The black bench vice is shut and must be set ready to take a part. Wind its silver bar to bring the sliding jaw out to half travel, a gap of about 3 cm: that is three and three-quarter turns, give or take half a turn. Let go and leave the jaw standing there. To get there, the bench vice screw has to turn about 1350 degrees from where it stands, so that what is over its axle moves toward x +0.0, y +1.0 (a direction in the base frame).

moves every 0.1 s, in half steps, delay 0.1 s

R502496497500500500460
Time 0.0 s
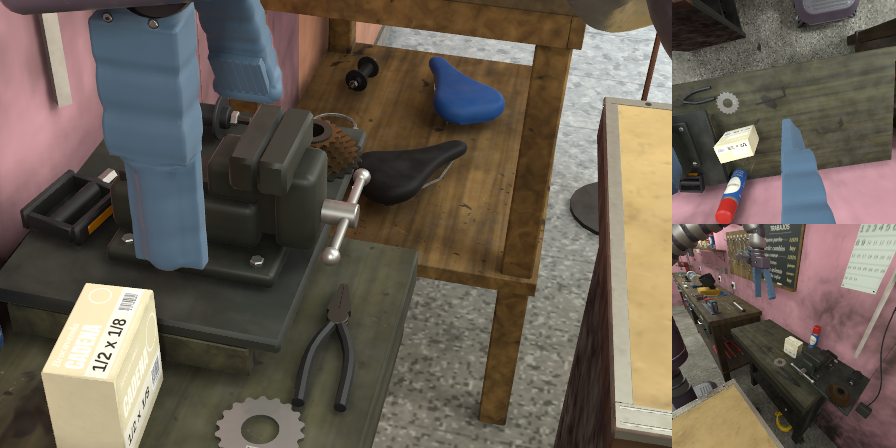C539 R482588350500600500477500403116e517513305

R511502509503500502460
R522512531508498506460
R535520556513496509460
R542528571519494510460
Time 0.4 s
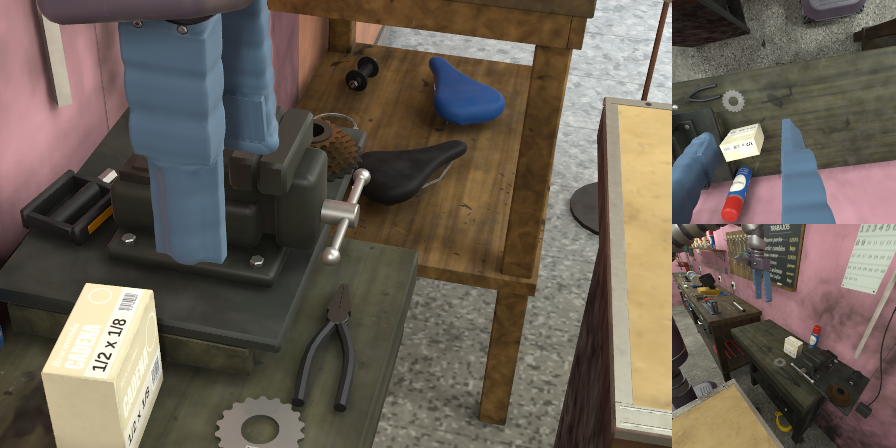C539 R485590355498600504478503402067e521511306

R546532579523494513460
R545530580524494514460
R546534583524494514474
R545534580523494513500
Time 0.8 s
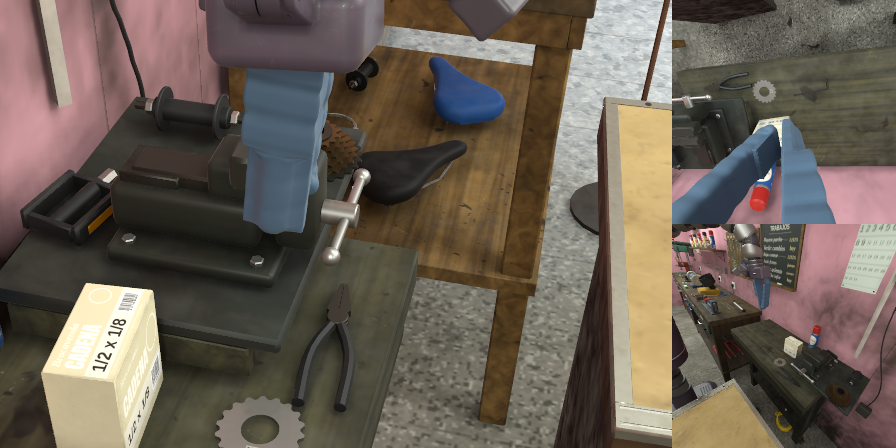C539 R495598373490598518482516403000e534510310

R546532583524494514500
R544534582524494514500
R544534582524494514500
R544536582522494514500
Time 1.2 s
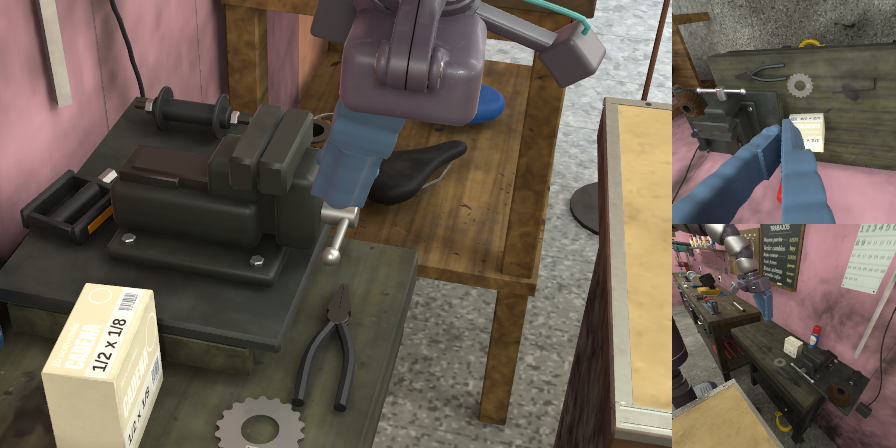C539 R504606392480592532484529406000e547513316

R542536582523494513500
R543540584524496514500
R537538582524496514500
R537538582524494514500
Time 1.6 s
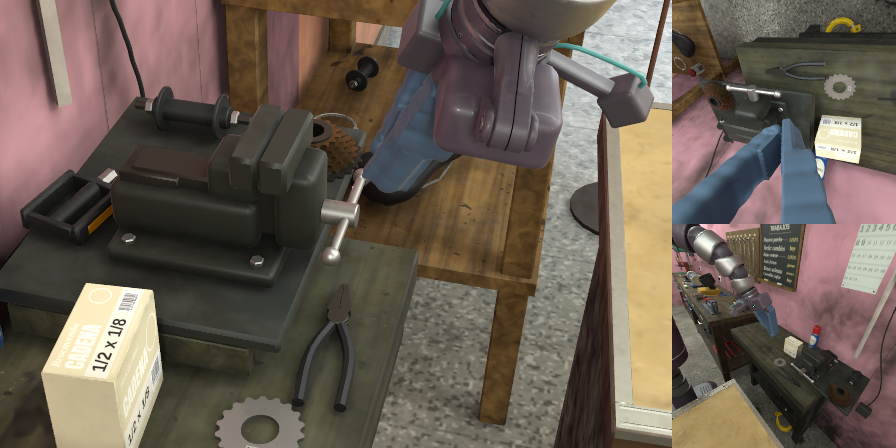C539 R513615410469584545485542410000e559523324

R534542582524494514500
R538544585524496514500
R535546581524498511500
R535542581524498511500e506590535
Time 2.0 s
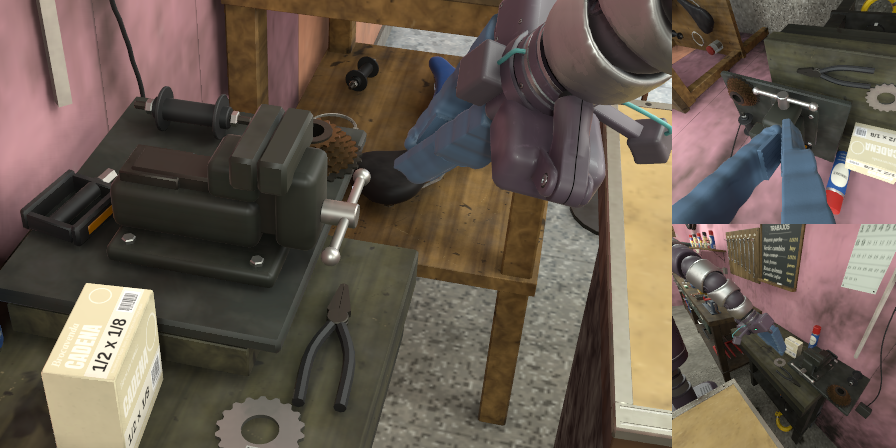C539 R519624425460575553485552416000e565540331

R528540571522498510500e501586534
R525532557519498508500e495582526
R513518535513498506500e492564516
R506500516509500504500
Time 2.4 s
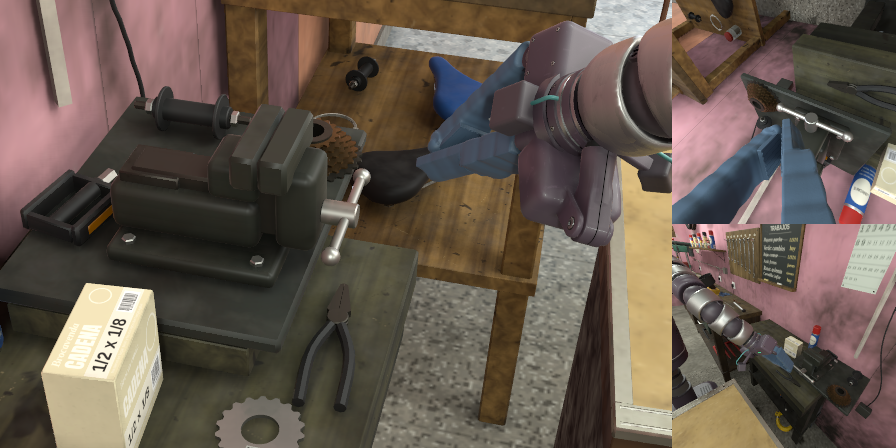C539 R526634442453563562483562424000e565559338

hold
hold
hold
hold
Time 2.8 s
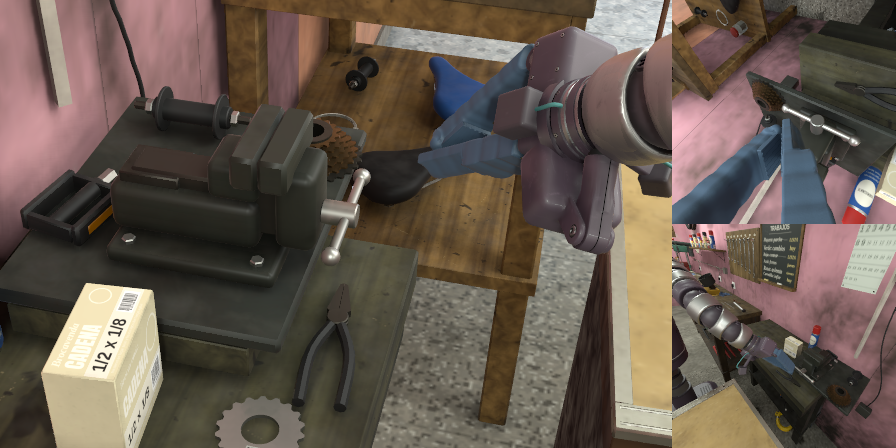C539 R526634443453561564483564425000e565562338

hold
R503494495
R503492495
hold
hold
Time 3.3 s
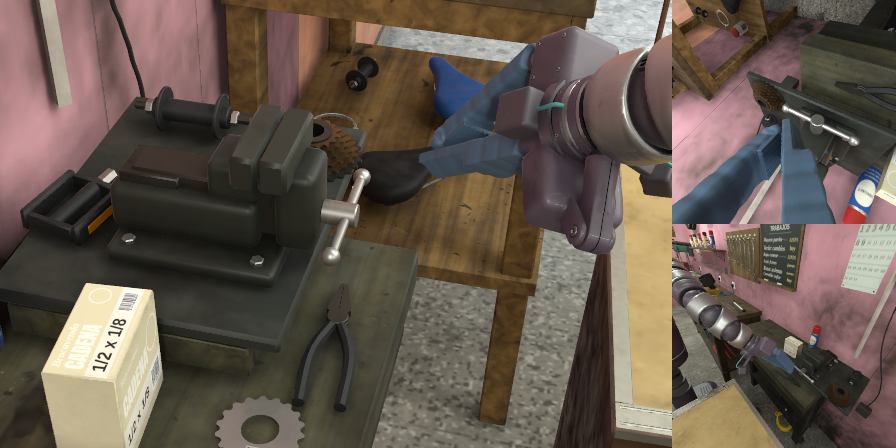C539 R526634443453561564483564426000e565562338

R488502500497500501500
R473508501496502499500
R458514501496502499500
R453520498496500502500
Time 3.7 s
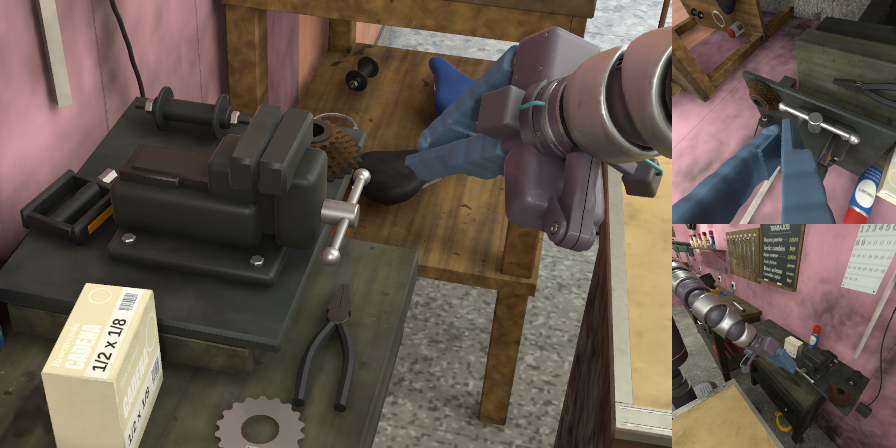C539 R522635443453562563482563424000e563562339

R451524494496500502500
R453524491496502502500
R459526482497502501500
R467534474496500499500e479510498
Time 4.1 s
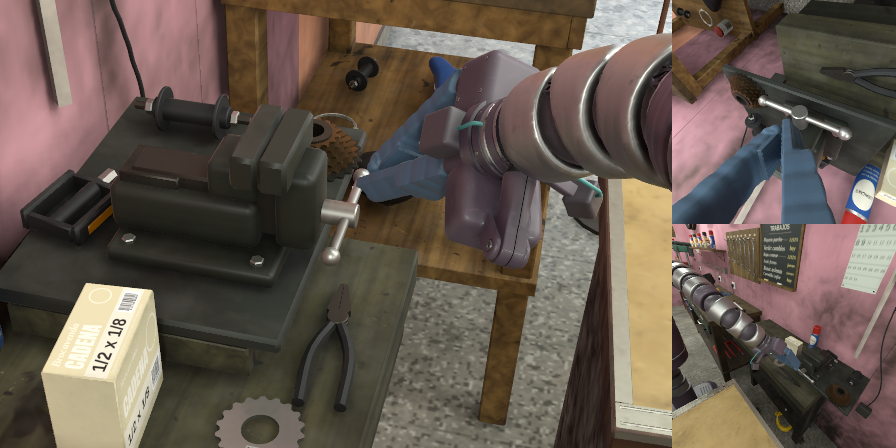C539 R512641443453564561481560422000e555567340

R479548467e484522495
R492564468499500502500e488544490
R500570488504500501500
R508570513509500497500
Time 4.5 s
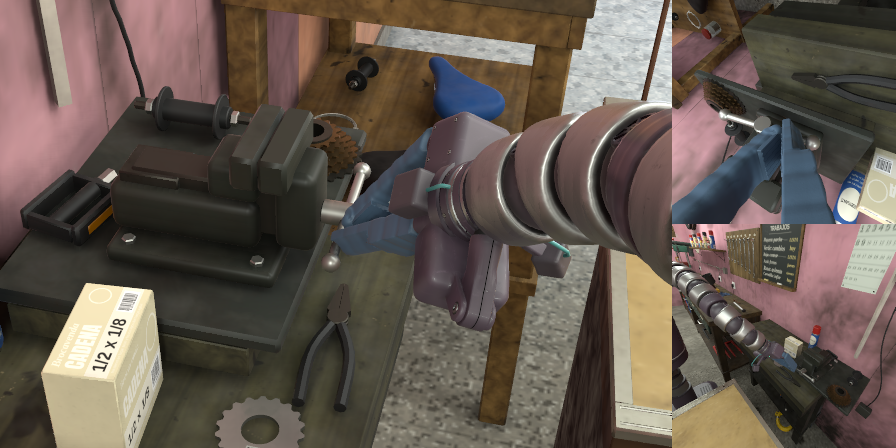C539 R507654437452565560480558421000e551572339

R512558539518500495500e481594507
R516538559522500495500
R521512569522502495500e503578521
R522488572520502494500
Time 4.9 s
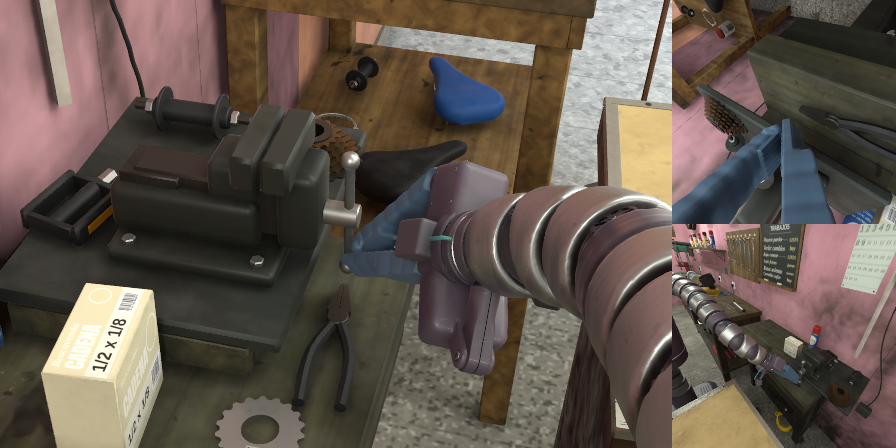C539 R510666447455559567484568428000e548591340

R519458563516502498500
R516440549510500499500
R510422525504500501500
R504418501496500502500
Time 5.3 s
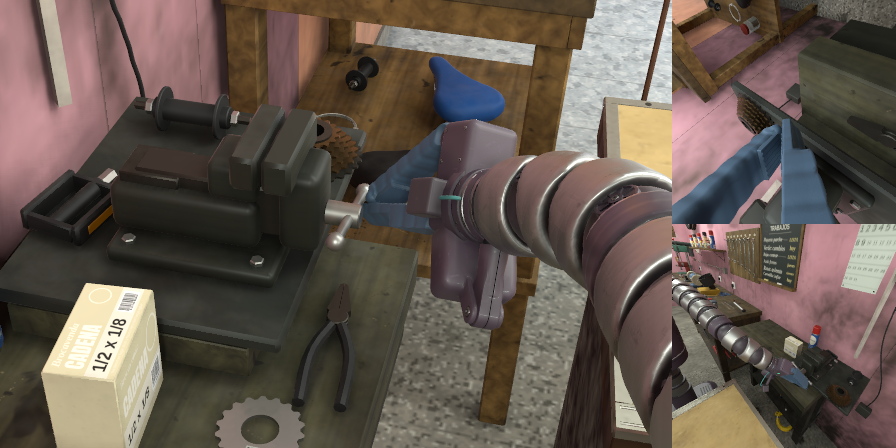C539 R513659458456554571485574434000e552596346

R494424472488500504500
R489434452484500506500
R483458431481500507500
R478484421480498506500
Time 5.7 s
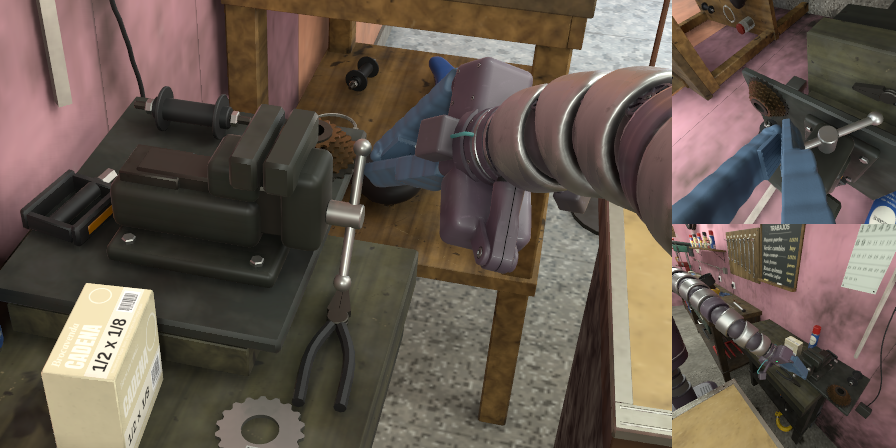C539 R513644453455559567482568429000e554575346

R476514420481496504500
R479540431483498503500
R490562453492498502500e496530492
R497572476500498500500e487560491
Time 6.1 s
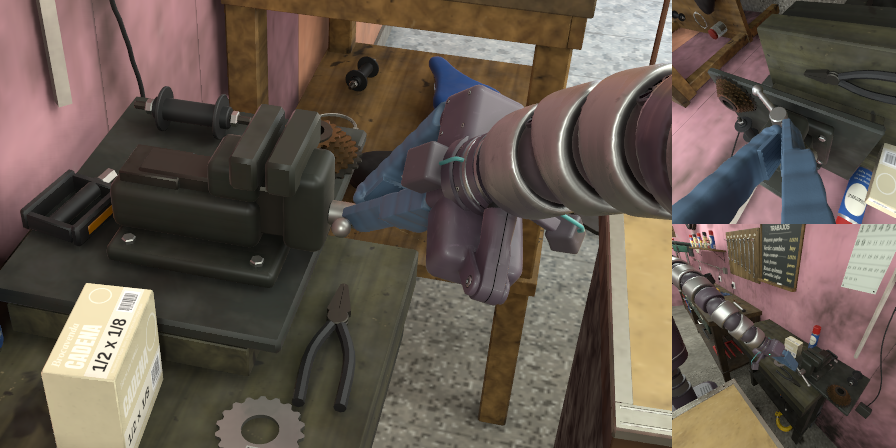C539 R509649438453565560480558421000e556565341

R504570501507498497500
R509558523512500496500
R514546540515502495500
R518528557519500496500
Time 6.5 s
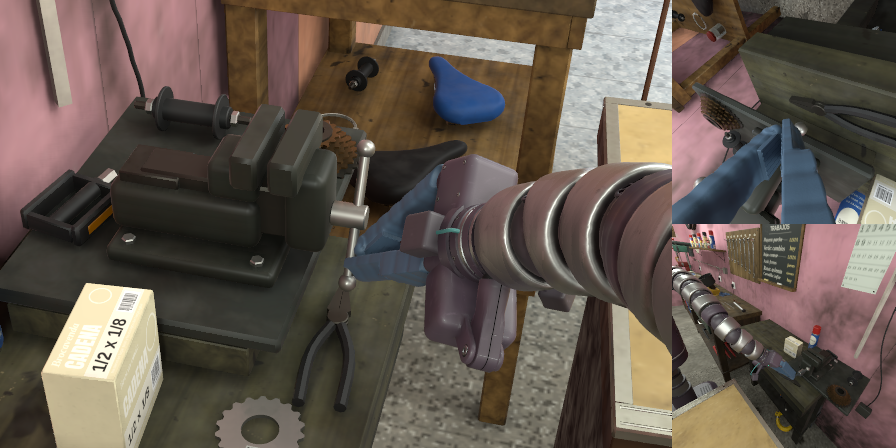C539 R510663440454562563482563425000e551581339

R521506566522500495500
R518482567521502497500
R515458558516502498500
R514434545510502499500
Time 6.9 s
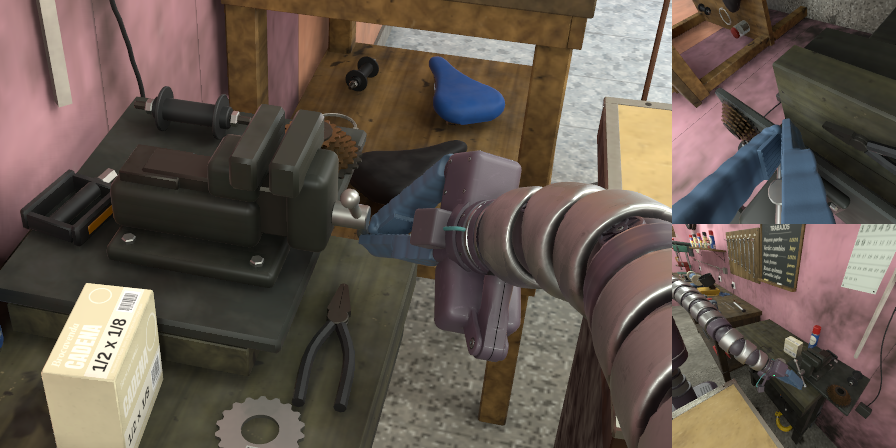C539 R514664454456555570484573433000e551598342

R511424524
R502420497496500502500
R494428472488500504500
R488442449482500505500e523372505
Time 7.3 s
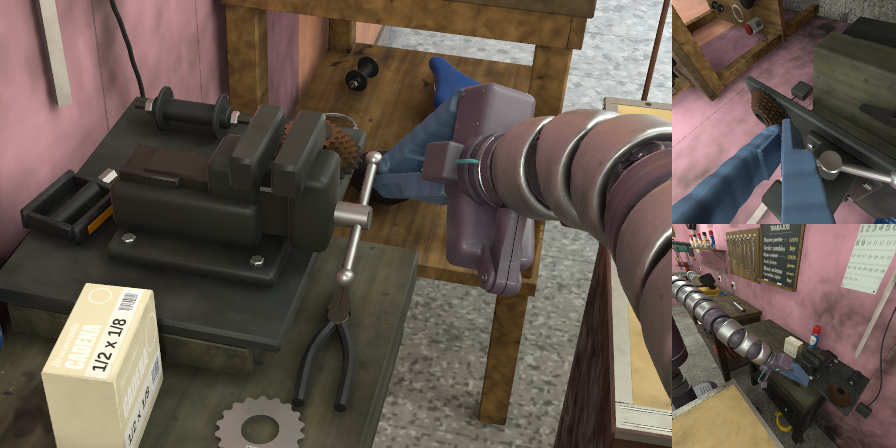C539 R516649458456556570484572433000e553589345

R483460431480500506500
R480482415478498505500
R477508415480496506500
R480542432486496503500
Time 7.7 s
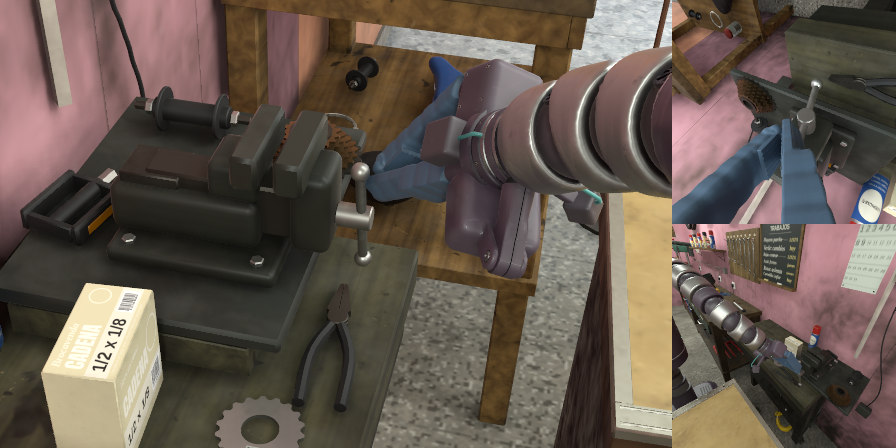C539 R513643444454563563480562424000e557565343

R490562453492496502500
R497576476498498499500
R503576499507500497500e469584492
R508560520511500498500
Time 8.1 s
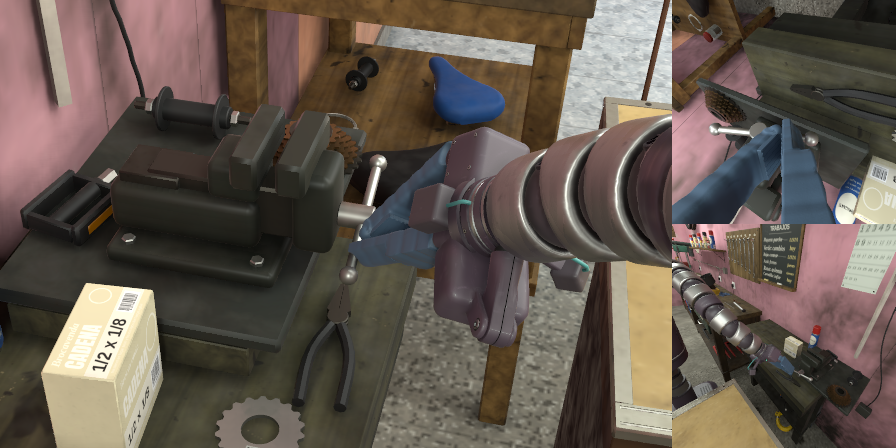C539 R511655436453565560480559421000e556571340

R510538525511500498500
R506516513
hold
hold
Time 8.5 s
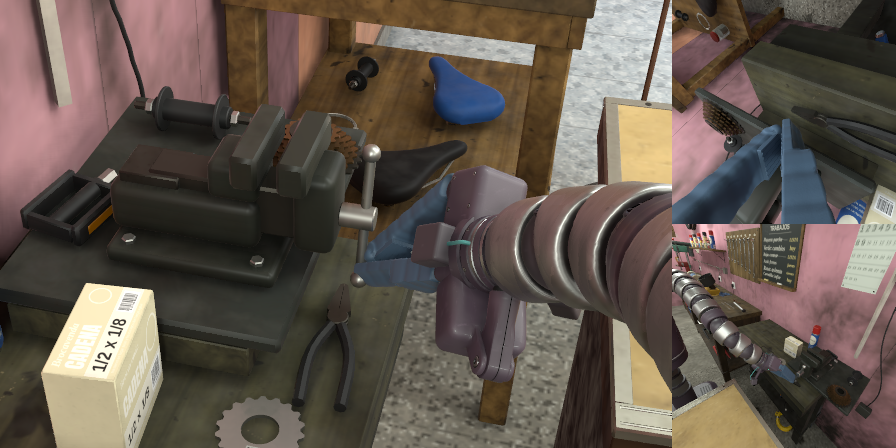C539 R512665441453561564482564425000e552585339

hold
R510504521507500497500
R516508544515500495500
R519496563519500496500
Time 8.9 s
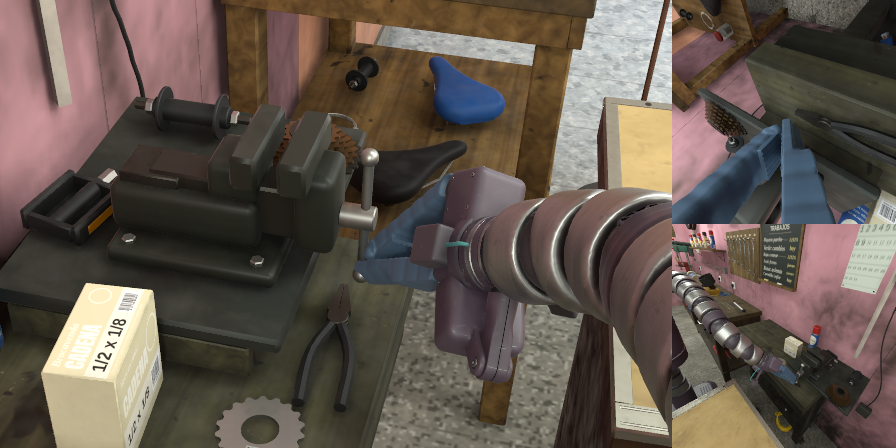C539 R513666444454560566483566427000e551588339

R518478567518500498500e515534532
R518452560514502500500
R519432544508502498500
R508422517500500500500
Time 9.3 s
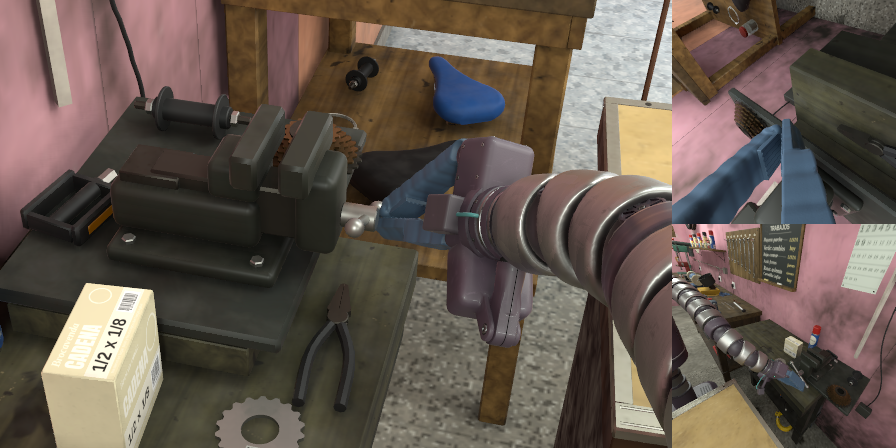C539 R517660457456554572484574435000e553595345

R502416494493500503500
R494428465486500503500e524388504
R487438443482500505500e524386497
R482466426480498506500e523408491
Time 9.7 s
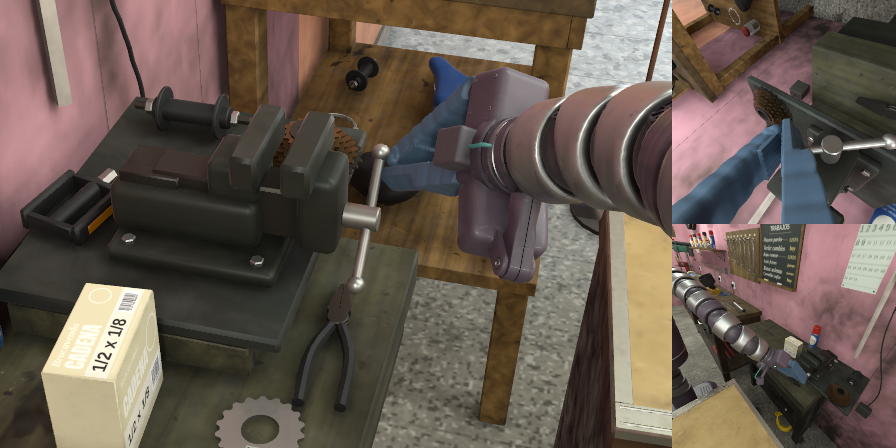C539 R517647456456557570483571431000e557576347

R479490419480498506500
R478522424481496507500
R482548436485496505500
R492562461494498501500
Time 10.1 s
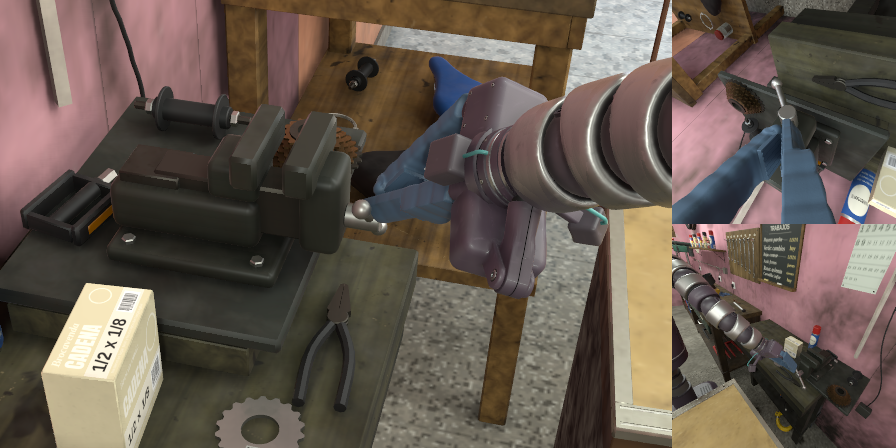C539 R513647439453564561480559422000e561562343

R497572483501498498500
R505572511509498497500e472588498
R513564535515500495500e473598501
R519542558520502494500e472600506
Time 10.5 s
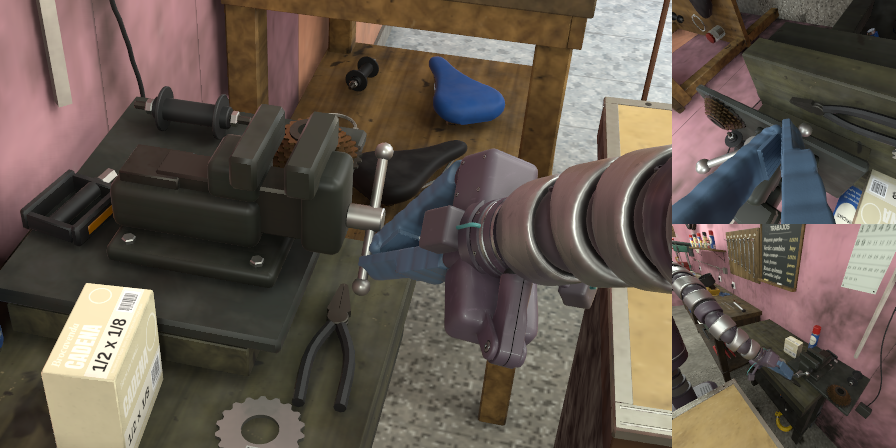C539 R514662438453563562482562424000e557575341

R520512571525502495500
R520486571522502495500
R517460561517500497500
R514438548510500499500
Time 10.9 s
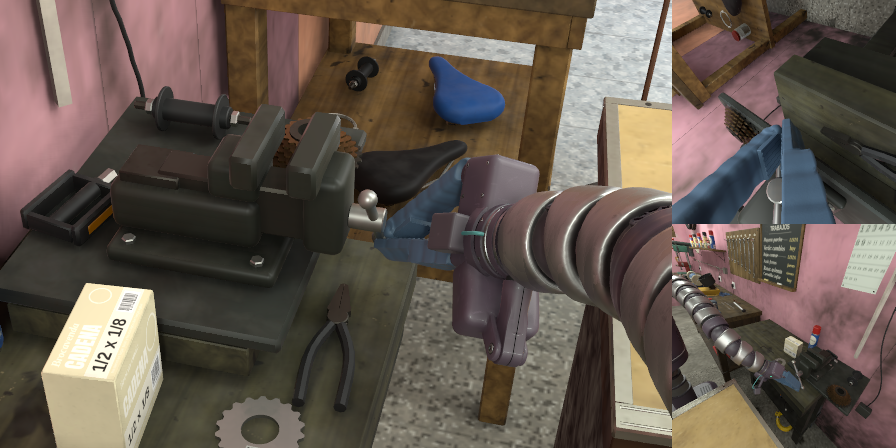C539 R518664453456556570485573433000e554592344

R513424528
R503420499496502502500
R497424476489502505500
R491440463487500506500
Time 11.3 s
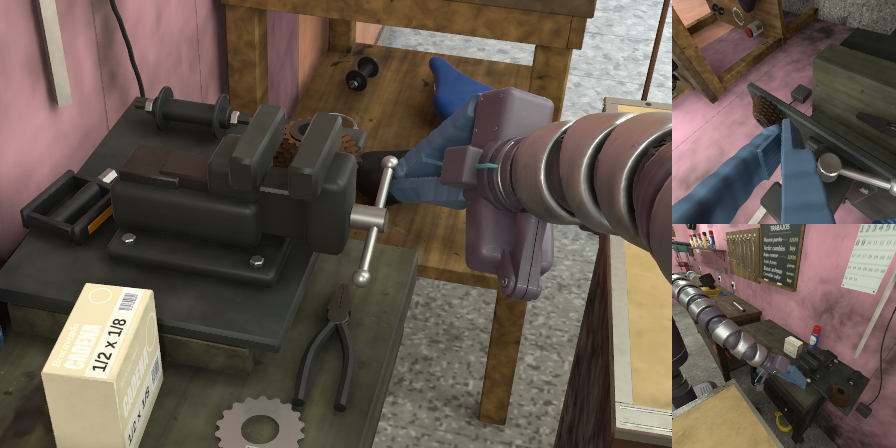C539 R520652458456555571485573434000e557583347

R488460461488498504500
R490478472
R493490488496498502500
hold
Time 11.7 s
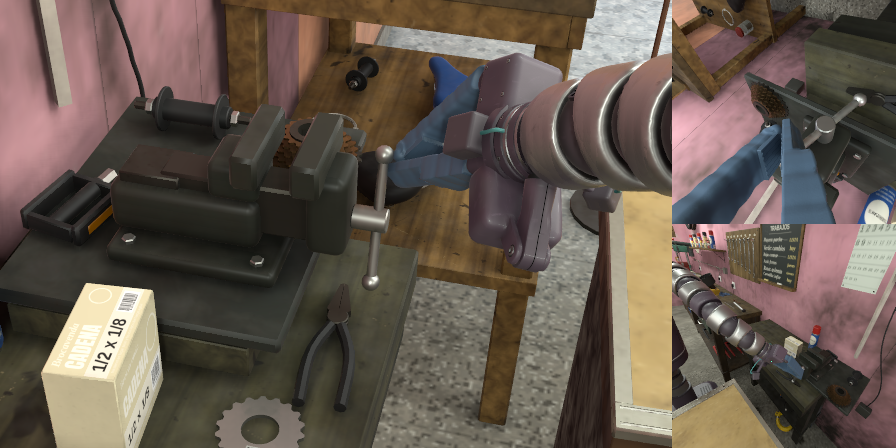C539 R518643451455559567482567428000e561568346

hold
R519488489500500500506
R544476481500500500540
R559464458500500500540
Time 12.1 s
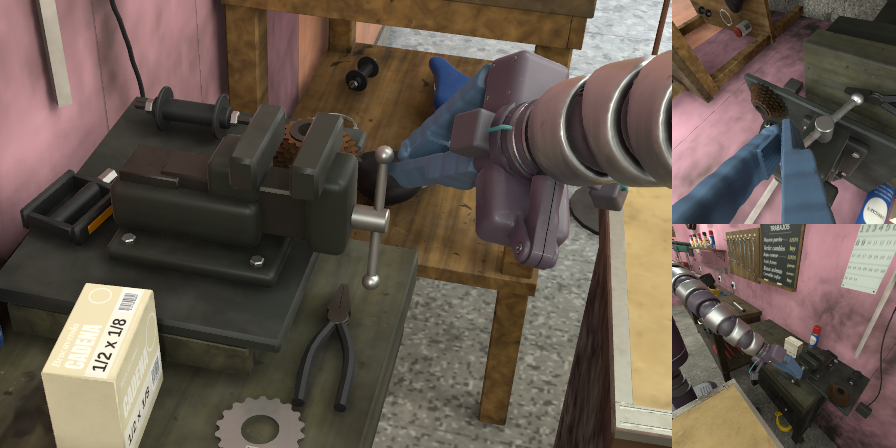C539 R519642450455560566482567428000e562567346

R559462436500500500540
R548462419500500500540
R534472412498498499540
R524478416497498498540
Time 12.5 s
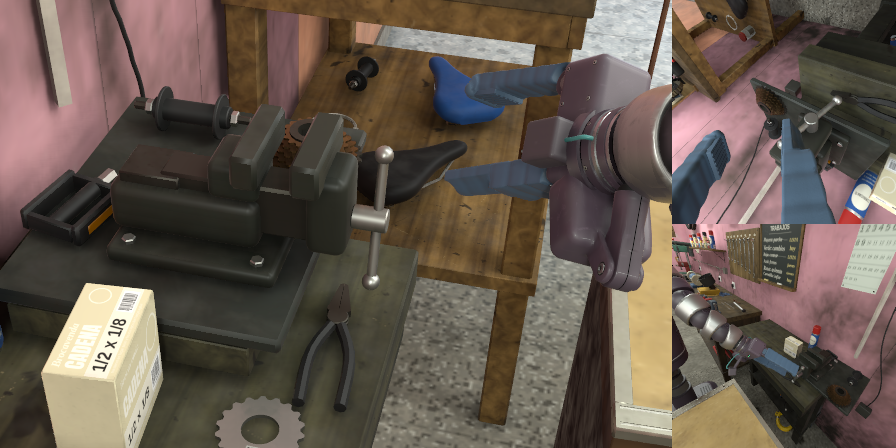C539 R531635438455558567481568429066e576555336

R517480420496498499531
R510486442
R505494474498498499500
hold
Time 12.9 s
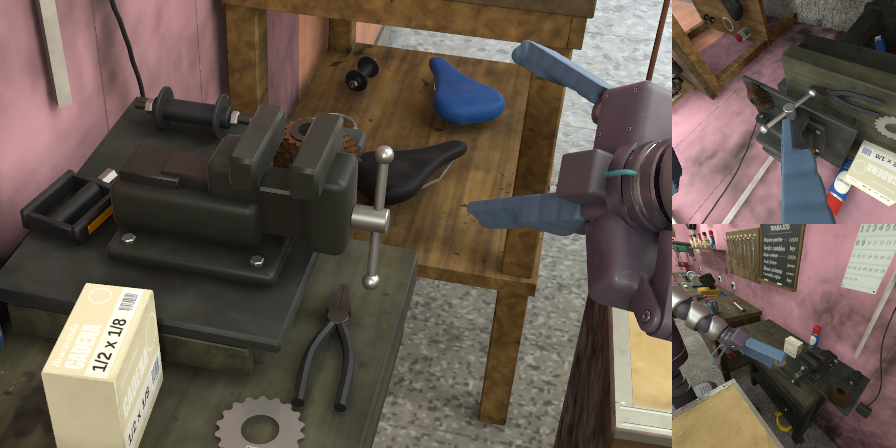C539 R535632421455559567481567428116e591549326

hold
R502496497
hold
hold
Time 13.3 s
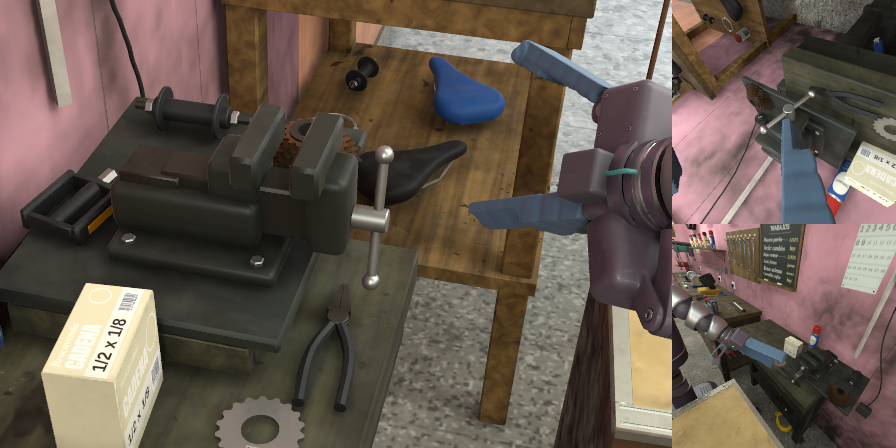C539 R535632422455559566482567428116e591549326

R501496496
hold
hold
hold
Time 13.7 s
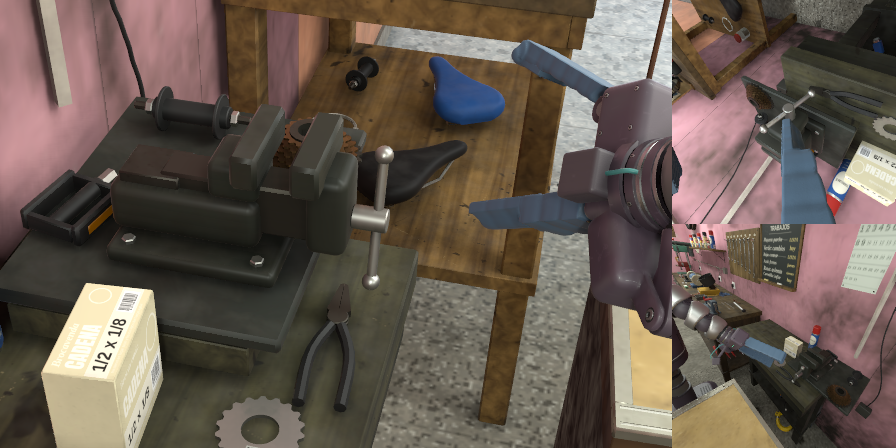C539 R535632421455560566482567428116e591548326

hold
hold
hold
hold
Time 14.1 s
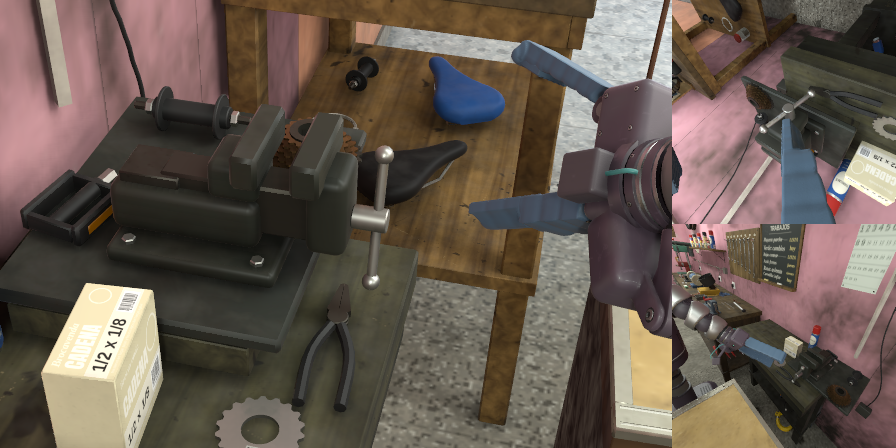C539 R535632421455560566482567428116e591549326

done
